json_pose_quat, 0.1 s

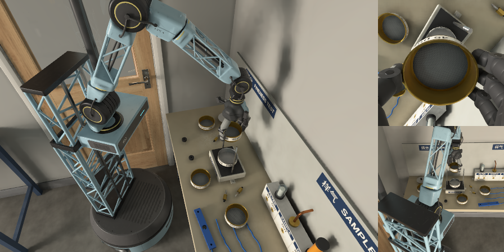R 651 122 285, -1 0 -100, 49 87 0, 98, tips 0 -62 176, 30 52 178, 0 59 178, -30 49 178. Base. Camera 689 -664 1093, -21 67 -71, 96 28 -2
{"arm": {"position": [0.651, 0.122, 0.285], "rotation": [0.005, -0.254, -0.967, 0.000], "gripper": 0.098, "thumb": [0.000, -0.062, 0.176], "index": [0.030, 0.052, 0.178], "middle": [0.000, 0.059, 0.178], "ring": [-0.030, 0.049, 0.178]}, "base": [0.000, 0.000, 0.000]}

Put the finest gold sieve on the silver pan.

{"arm": {"position": [0.655, 0.120, 0.230], "rotation": [0.001, -0.254, -0.967, 0.000], "gripper": 0.083, "thumb": [0.000, -0.035, 0.174], "index": [0.030, 0.037, 0.176], "middle": [0.000, 0.041, 0.177], "ring": [-0.030, 0.034, 0.176]}}
